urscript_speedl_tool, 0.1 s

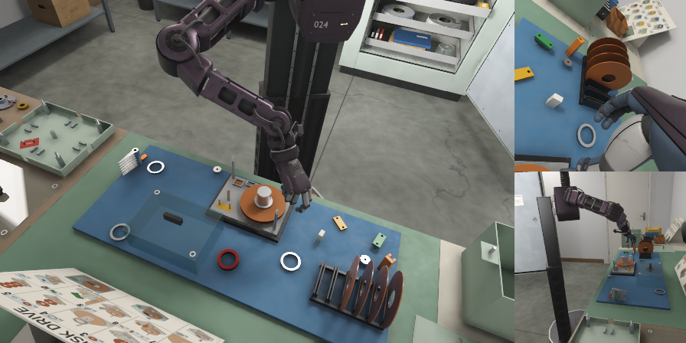R 119 644 492, -11 99 -5, 62 3 -78, 44, tips 13 12 105, 20 69 105, 6 69 105, -8 34 56, -18 33 50. Base. Camera 799, 4 74 67, 100 -5 0

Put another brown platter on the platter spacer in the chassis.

speedl(in_tool([-0.003, 0.281, -0.044, -0.23, -0.24, -0.77]), a=5)
rq_move(181)
set_thumb([0.000, 0.019, 0.001])
set_index([0.000, -0.044, -0.001])
set_middle([0.000, -0.036, 0.000])
set_ring([0.000, 0.000, 0.000])
set_little([0.000, 0.000, 0.000])
set_base([0.000, 0.000, 0.00])
